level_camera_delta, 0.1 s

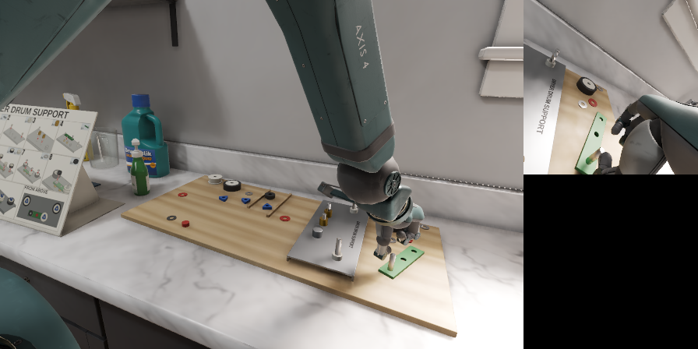R 258 299 442, 14 98 13, 84 -19 52, 18, tips 17 24 106, 17 70 107, 6 43 75. Base. Camera 362, 1 34 94, 100 -3 0

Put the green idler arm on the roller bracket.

R500508500500500500501t500500500i500500500m500500500 B500500500
